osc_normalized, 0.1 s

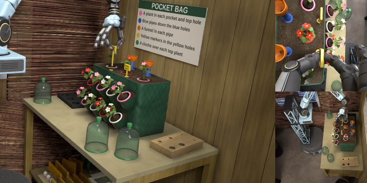R 631 -218 415, -17 -32 -93, -98 12 14, 1, tips 0 -13 175, 30 94 177, 0 11 178, -30 95 176. Camera -540 -1615 682, 68 68 -27, 72 -68 11

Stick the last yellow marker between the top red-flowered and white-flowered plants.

[-0.006, -0.001, -0.017, 0.009, 0.006, -0.005, 1.00, 0.000, 0.000, 0.000, 0.000, 0.000, 0.000, 0.000, 0.000, 0.000, 0.000, 0.000, 0.000]
